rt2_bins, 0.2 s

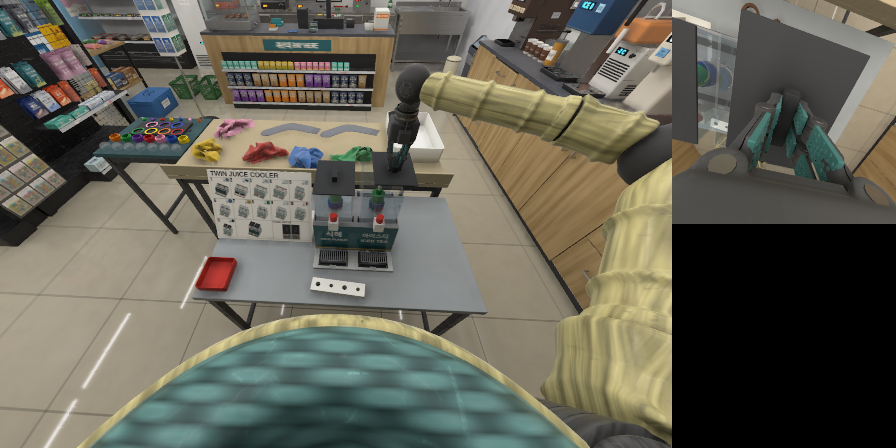R 767 -178 369, 0 0 -100, -3 -100 0, 17. Base. Head 1 50. Camera 127 1 814, 64 2 -77, 3 -100 0

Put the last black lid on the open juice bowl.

0 123 137 126 128 128 128 240 128 128 128 128 128
